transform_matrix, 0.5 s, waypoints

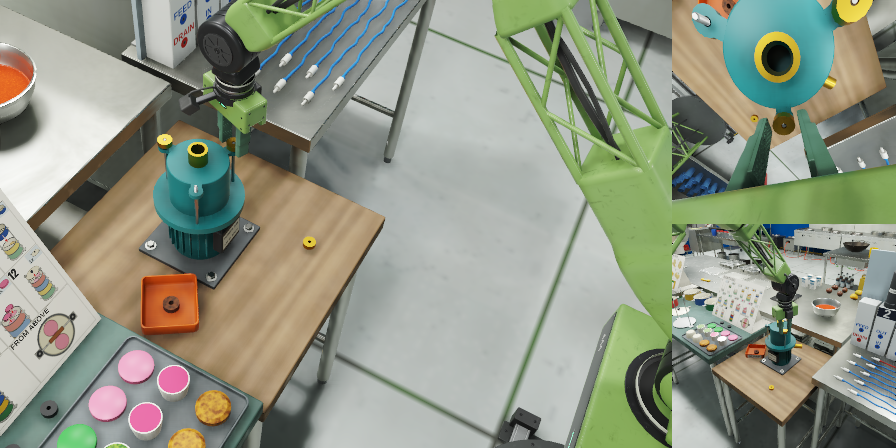R 886 -57 233, 0 0 -100, 94 -33 0, 34. Base. Camera 417 723 1190, 19 -59 -78, -88 -45 12
matrix: 0.334 0.943 -0.002 0.886 0.943 -0.334 0.000 -0.057 0.000 -0.002 -1.000 0.233; gripper: 0.034
base: 0.000 0.000 0.000

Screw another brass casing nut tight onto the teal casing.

matrix: -0.446 0.895 -0.001 0.886 0.895 0.446 -0.001 -0.057 -0.001 -0.001 -1.000 0.233
